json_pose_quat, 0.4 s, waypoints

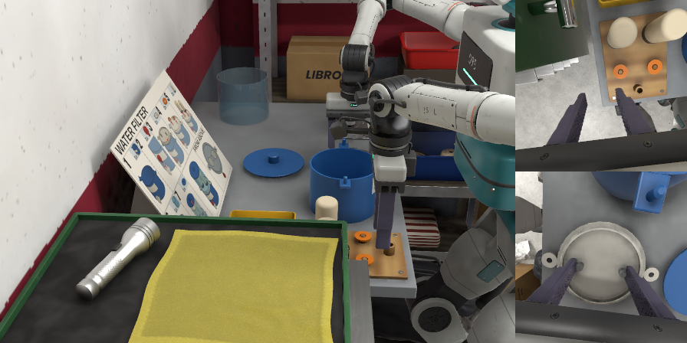R 348 -211 807, -1 0 -100, 100 -9 0, 84. L 351 256 896, 0 0 -100, -8 -100 0, 50. Base. Camera 539 1204 1535, 3 -88 -47, -100 -2 -3
{"right": {"position": [0.348, -0.211, 0.807], "rotation": [0.001, -0.737, -0.676, 0.002], "gripper": 0.084}, "left": {"position": [0.351, 0.256, 0.896], "rotation": [0.001, 0.999, -0.041, 0.001], "gripper": 0.050}, "base": [0.000, 0.000, 0.000]}

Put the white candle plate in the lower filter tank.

{"right": {"position": [0.348, -0.211, 0.817], "rotation": [0.001, -0.736, -0.677, 0.002], "gripper": 0.077}}
